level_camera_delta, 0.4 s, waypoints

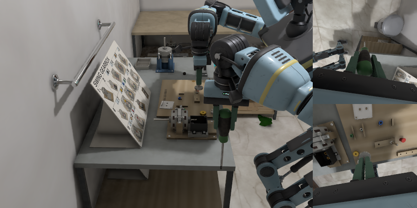R 153 581 1155, 1 100 1, 7 -1 100, 4. L 165 485 701, 1 100 0, -98 1 21, 32. Base. Camera 721, -2 51 86, 100 3 0

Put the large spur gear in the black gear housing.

R493510341500500500496 L500500500500500500468 B500500500
